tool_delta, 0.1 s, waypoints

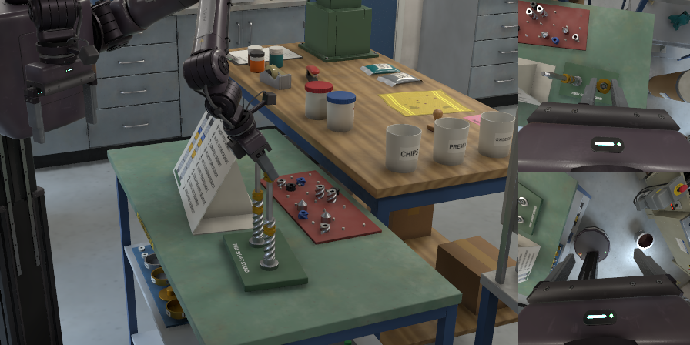R -343 456 1252, 0 100 0, -58 0 -82, 110. L 24 661 1521, 47 86 18, 37 0 -93, 26. Base. Camera 924, 0 40 92, 100 0 0

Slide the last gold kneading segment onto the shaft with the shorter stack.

R500500500500500500500 L464500561501500499490 B500500500
